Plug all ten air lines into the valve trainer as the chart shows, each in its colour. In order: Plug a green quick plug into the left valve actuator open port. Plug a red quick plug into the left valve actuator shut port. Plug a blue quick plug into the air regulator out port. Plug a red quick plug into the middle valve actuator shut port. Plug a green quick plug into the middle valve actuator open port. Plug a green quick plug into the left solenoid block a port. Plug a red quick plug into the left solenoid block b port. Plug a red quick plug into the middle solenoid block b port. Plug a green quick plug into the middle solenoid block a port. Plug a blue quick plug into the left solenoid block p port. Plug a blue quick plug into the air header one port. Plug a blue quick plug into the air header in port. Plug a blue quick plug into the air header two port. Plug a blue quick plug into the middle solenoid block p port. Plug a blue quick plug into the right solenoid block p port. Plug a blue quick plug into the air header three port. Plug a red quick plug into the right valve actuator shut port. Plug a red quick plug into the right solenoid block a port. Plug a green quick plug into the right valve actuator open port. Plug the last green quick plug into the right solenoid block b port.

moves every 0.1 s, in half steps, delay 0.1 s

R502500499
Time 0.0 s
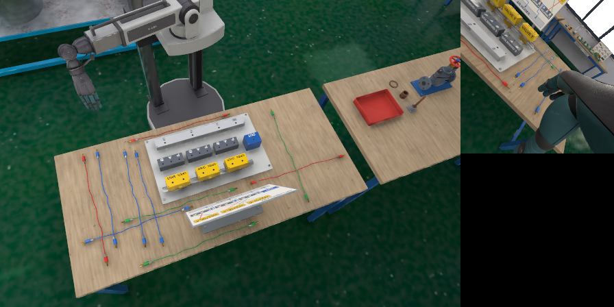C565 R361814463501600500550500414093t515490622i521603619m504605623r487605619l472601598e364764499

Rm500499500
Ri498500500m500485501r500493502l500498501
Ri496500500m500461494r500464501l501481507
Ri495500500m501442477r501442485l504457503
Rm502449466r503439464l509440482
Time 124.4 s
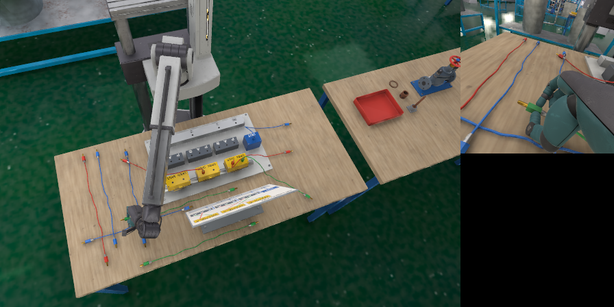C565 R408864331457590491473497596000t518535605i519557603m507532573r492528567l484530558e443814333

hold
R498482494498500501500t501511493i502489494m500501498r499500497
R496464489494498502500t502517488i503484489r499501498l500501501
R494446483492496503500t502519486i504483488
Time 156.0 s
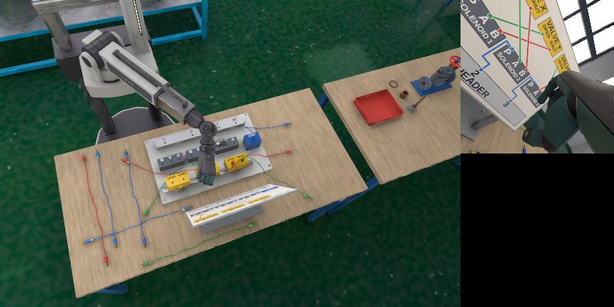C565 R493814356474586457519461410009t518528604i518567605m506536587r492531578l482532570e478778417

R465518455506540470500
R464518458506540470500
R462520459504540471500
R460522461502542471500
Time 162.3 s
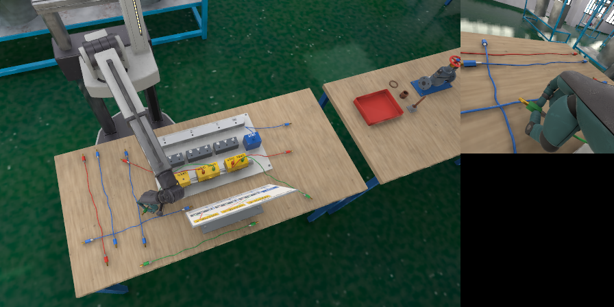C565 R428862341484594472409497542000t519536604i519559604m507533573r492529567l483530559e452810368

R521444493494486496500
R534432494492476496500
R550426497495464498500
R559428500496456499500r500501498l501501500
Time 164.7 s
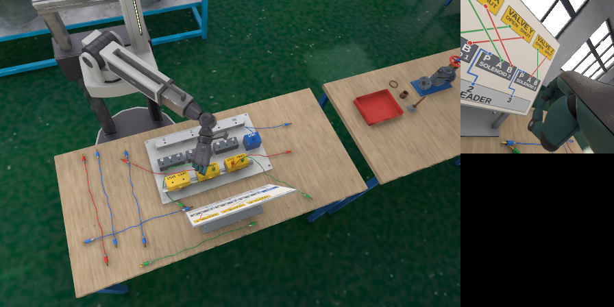C565 R496813372494590456495456411000t518540603i520553603m506535583r492530575l482531567e476778433

R504498505
Rt500503500m500500501
R499500496500500500500t500500498i500497498m500499498r500500498l501500499
Rt500500498m501498496r500499496l501499497
R499498498r500499497
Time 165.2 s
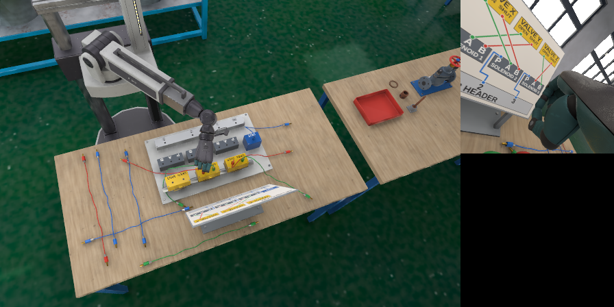C565 R496812372493589455498455411000t518541604i520553603m506536586r491531578l482532570e476778434

R498482501499500496500t500498500i500502500m500499499l501500499
R499466498496500495500t500492501i499510502m500501502r500500501l500501502
R497464474494498496500t499489501i498514503m499501503r500501502
R493474445493496498500t500490500i498512502m500501503
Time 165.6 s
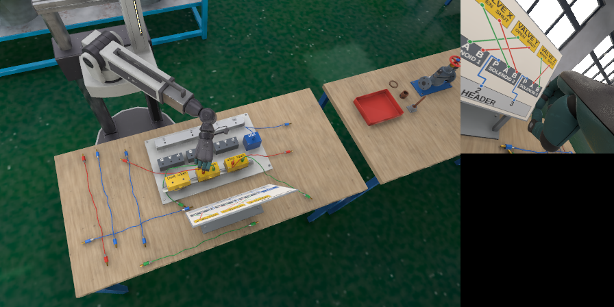C565 R497808372495588453497453412000t517536604i519558604m507535585r492530577l482532568e475774433

R490496436488484507500t500494500m500501502l500500502
R487518445480468516500
R485528459478460521500
R483530466480458522500
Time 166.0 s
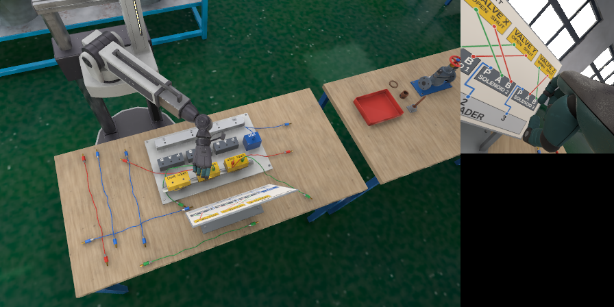C565 R495808360497583444514445418009t517528604i518567605m506536587r492531578l482532570e468780426

R485532471480458522500
R484532474483456523500
R485534476484456525500
R484534478485456524500
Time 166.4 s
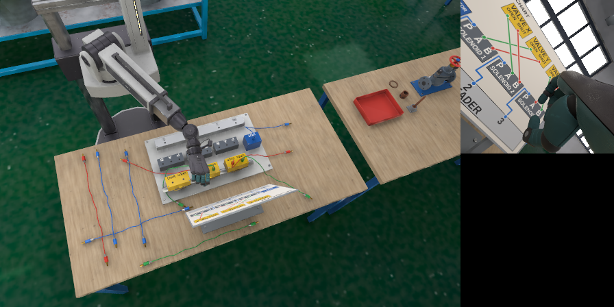C565 R492814354502575434547441435009t517528604i518568605m506536587r492531578l482532570e456788420

R484534480487458524500
R483534483487458524500
R481534483487456524500
R481536483490456525500
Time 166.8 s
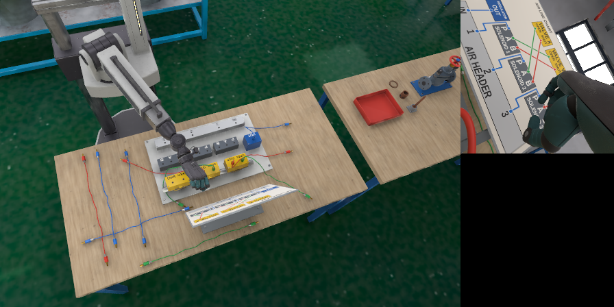C565 R489820350510569428574446459009t517528604i518568605m506536587r492531578l482532570e445794413

R482538485492456524500
R482538485492456524500
R481538488494456524500
R481540488494456525500
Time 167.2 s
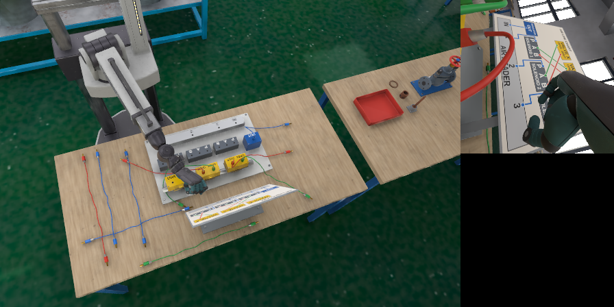C565 R486828348521566428591459489009t517528604i518568605m506536587r492531578l482532570e436797403

R481540488496456525500
R481538490498456524500
R480538490498454524500
R480540490500454523500
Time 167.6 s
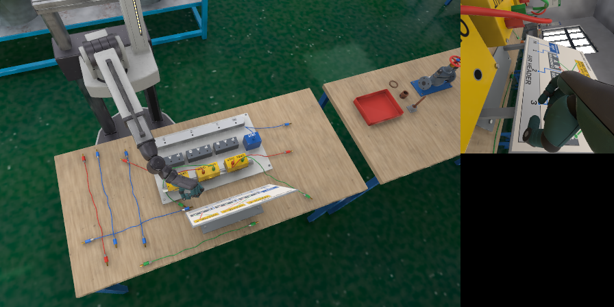C565 R483836346531568434595476520009t517528604i518568605m506536587r492531578l482532570e430799391

R482540492502454525500
R483540493504454524500
R483540493506454523500
R483542493508454523500
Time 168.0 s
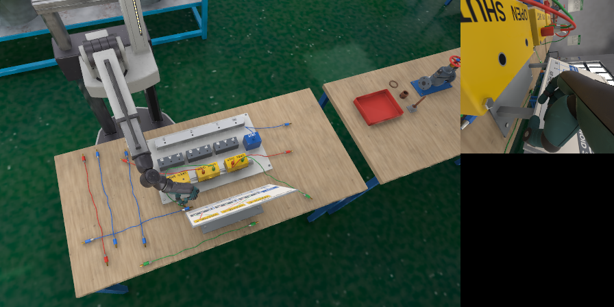C565 R479844346539575447586491550009t517528604i518568605m506536587r492531578l482532570e428801376

R483544493510454522500
R485546495512456521500
R488550496514460521500
R489550498515464518500
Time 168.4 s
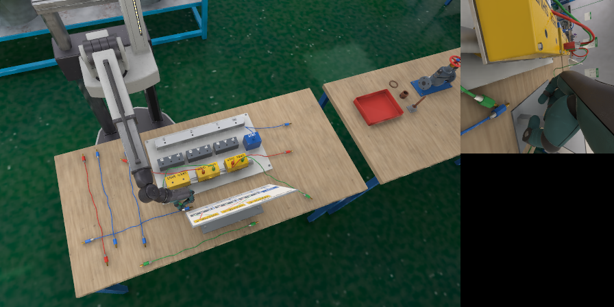C565 R476854346542584465566498575009t517528604i518568605m507536587r492531578l482532570e432805361

R491548499514472514500
R496542499510482509500
R500526500506492504500
hold
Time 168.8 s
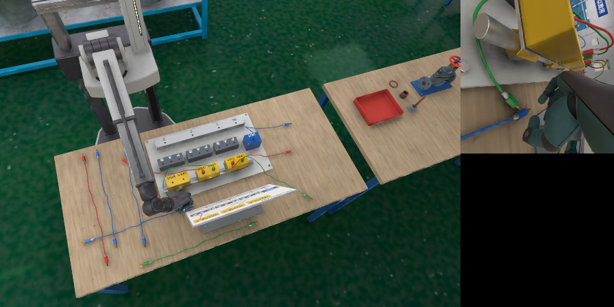C565 R474864346540589479552497585009t517528604i518568605m506536587r492531578l482532570e435811353

hold
hold
hold
R485506505
R472514512500498500500
